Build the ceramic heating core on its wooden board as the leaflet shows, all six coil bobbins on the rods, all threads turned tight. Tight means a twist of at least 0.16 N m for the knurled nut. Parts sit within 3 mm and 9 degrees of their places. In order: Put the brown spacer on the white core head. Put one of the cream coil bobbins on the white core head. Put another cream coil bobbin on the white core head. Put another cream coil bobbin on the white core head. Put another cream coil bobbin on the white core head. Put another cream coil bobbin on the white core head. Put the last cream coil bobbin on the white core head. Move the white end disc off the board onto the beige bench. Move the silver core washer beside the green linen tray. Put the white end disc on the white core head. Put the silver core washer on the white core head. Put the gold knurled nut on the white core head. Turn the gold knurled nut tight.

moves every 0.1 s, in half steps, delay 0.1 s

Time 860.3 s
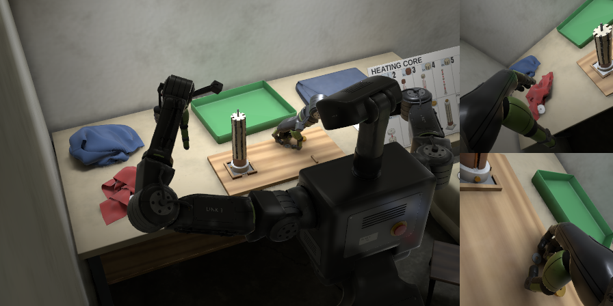C538 R538791627500600500417500555018t517524606i517570608m506543574r490540566l479539559e632731596 L456713543500600500537500407096t515512623i521394624m504394625r487393622l472396602e451694452

R503498500
Rt501505500i501495500
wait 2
Rt500502500i500495500
Ri500495500
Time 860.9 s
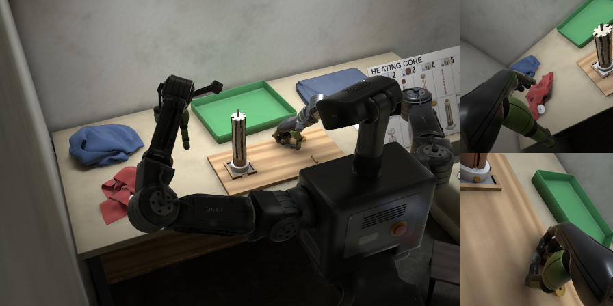C538 R538791627500600500417500555012t518528606i518566608m506543574r490540566l479539559e632731596 L456713544500600500537500407096t515512623i521394624m504394625r487393622l472396602e451694452

Rt500501500
Rt500503500i501495500
Rt500504500i501495500
Rt500504500i501495500
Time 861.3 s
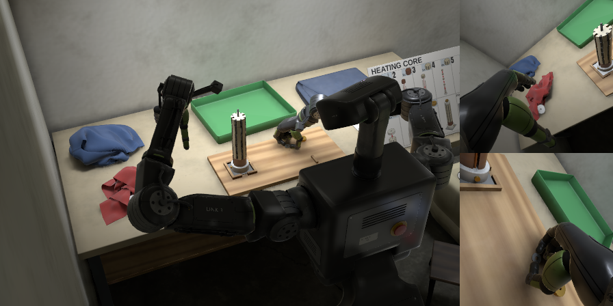C538 R538791627500600500417500555007t518530606i518561608m506543574r490540566l479539559e632731596 L456713544500600500537500407096t515512623i521394624m504394625r487393622l472396602e451694452

Rt500504500i500495500
Rt500503500i500495500
Rt500503500i500495500
Rt500503500
